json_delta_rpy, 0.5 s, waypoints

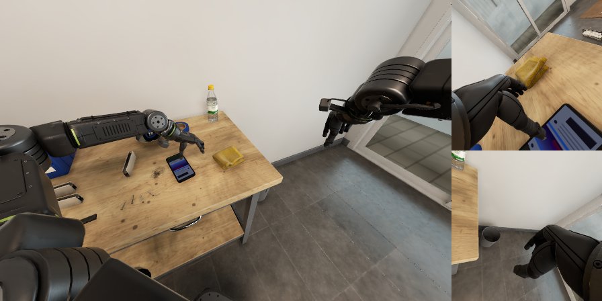R 565 -114 234, 0 0 -100, 100 0 0, 23, tips 13 15 105, 13 63 106, 5 36 62, -8 34 55, -18 33 50. L 509 328 72, -1 0 -100, -74 68 1, 79, tips 13 7 104, 18 -86 105, 3 -83 106, -11 -85 103, -23 -85 88. Camera 132 32 499, 70 27 -66, 36 -93 0

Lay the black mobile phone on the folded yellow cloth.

{"right": {"position": {"x": 0.1, "y": 0.0, "z": -0.1}, "index": {"index_x": -0.1, "index_y": -0.2, "index_z": 0.0}, "middle": {"middle_x": 0.0, "middle_y": 0.6, "middle_z": 0.0}, "little": {"little_x": 0.2, "little_y": 0.0, "little_z": 0.1}}, "left": {"position": {"x": -15.3, "y": 23.3, "z": -5.2}, "rotation": {"roll": 0.0, "pitch": 0.1, "yaw": 3.1}, "grip": 1.00, "thumb": {"thumb_x": 0.0, "thumb_y": 2.6, "thumb_z": -0.8}, "index": {"index_x": 0.0, "index_y": -4.0, "index_z": -1.0}, "middle": {"middle_x": 0.0, "middle_y": -5.8, "middle_z": -0.9}, "ring": {"ring_x": 0.0, "ring_y": -5.0, "ring_z": -1.0}, "little": {"little_x": -0.4, "little_y": -3.4, "little_z": -1.9}}}
